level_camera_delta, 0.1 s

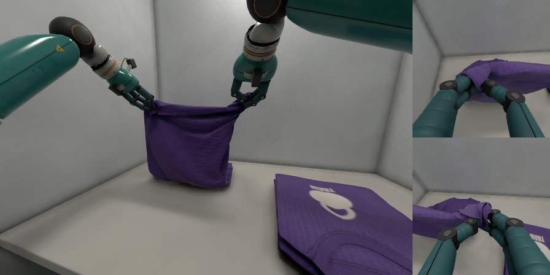R 116 -36 412, 10 55 83, 99 0 -12, 0, tips 0 -3 145, 12 4 147, -12 2 147. L -200 -26 503, 36 56 75, 90 -1 -43, 0, tips 0 5 146, 12 -4 148, -12 -6 147. Base. Head 5 10. Camera 293, 0 17 98, 100 0 0

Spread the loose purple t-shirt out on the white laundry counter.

R497513487498501501500t500531478i500473483m500476484 L496513486498500501500t500466476i500527483m500526485 B500500500 E500500
